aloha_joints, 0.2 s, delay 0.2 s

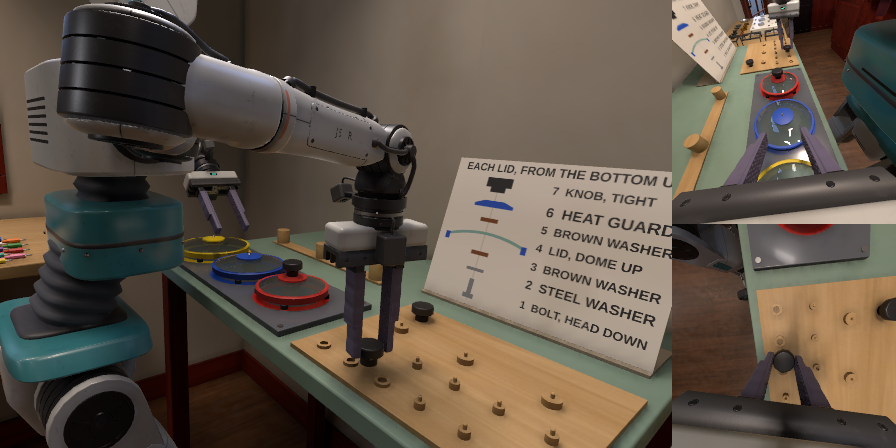R joints 80 120 -88 127 90 -82 -65, 213 -500 41, 0 0 -100, 95 -30 0, 38. L joints 69 65 -80 133 105 -46 -38, 311 47 94, -5 -76 -64, -100 6 0, 60. Torso joints 362. Base. Camera -190 -850 308, 67 71 -19, 73 -68 4
[1.209, 1.137, -1.401, 2.326, 1.840, -0.801, -0.661, 0.47, 1.395, 2.087, -1.534, 2.223, 1.570, -1.428, -1.128, 0.30, 0.362, 0.000, 0.000, 0.000]

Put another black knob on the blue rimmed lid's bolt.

[1.213, 1.137, -1.398, 2.326, 1.844, -0.805, -0.658, 0.47, 1.435, 2.026, -1.291, 2.276, 1.724, -1.656, -1.094, 0.22, 0.361, 0.000, 0.000, 0.000]
